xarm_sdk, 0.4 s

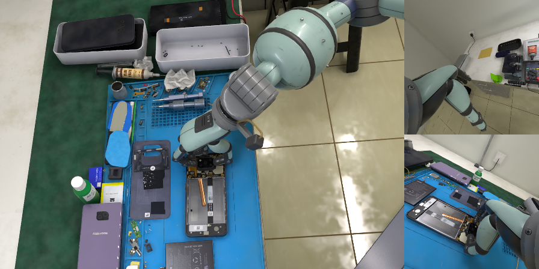R 421 -588 2, 8 15 -99, 67 -74 -6, 18, tips 16 24 107, 17 69 108, 6 45 62, -10 43 55. L 627 -14 275, 0 0 -100, -100 0 0, 96, tips 15 12 123, 21 -106 124, 4 -106 125, -13 -107 122. Camera 644 -278 852, -28 -38 -88, -68 73 -10
right.set_servo_cartesian([420.8, -588.4, 2.3, -176.7, -8.9, 41.8])
right.set_gripper_position(158)
right.move_thumb(16.0, 23.9, 106.6)
right.move_index(17.0, 68.6, 108.1)
right.move_middle(6.1, 44.9, 62.3)
right.move_ring(-10.1, 42.9, 55.3)
left.set_servo_cartesian([626.5, -13.8, 274.5, -179.9, 0.1, -89.8])
left.set_gripper_position(850)
left.move_thumb(15.1, 12.0, 123.1)
left.move_index(21.1, -105.7, 124.2)
left.move_middle(4.0, -106.2, 125.3)
left.move_ring(-12.5, -106.9, 121.5)

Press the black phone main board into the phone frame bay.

right.set_servo_cartesian([421.5, -587.3, 2.5, -176.7, -8.9, 41.9])
right.set_gripper_position(174)
right.move_thumb(15.8, 22.5, 106.9)
right.move_index(17.1, 69.6, 108.2)
right.move_ring(-10.1, 42.9, 55.2)
left.set_servo_cartesian([626.5, -13.8, 274.6, -179.8, 0.2, -89.8])
